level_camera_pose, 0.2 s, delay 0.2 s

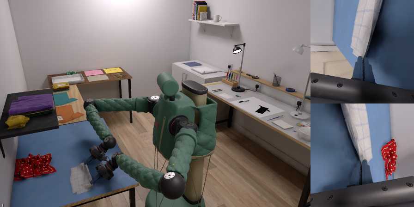R -465 1031 1371, -74 58 -33, -53 -81 -23, 3. L -379 1032 1183, -74 58 -33, 53 81 24, 2. Base. Camera 1065, 0 40 92, 100 0 0
R384758593426558467447419477003 L405758546426558467553581524002 B500500500

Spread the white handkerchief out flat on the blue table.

R387759594426558467447419477006 L409759547425558467552582524000
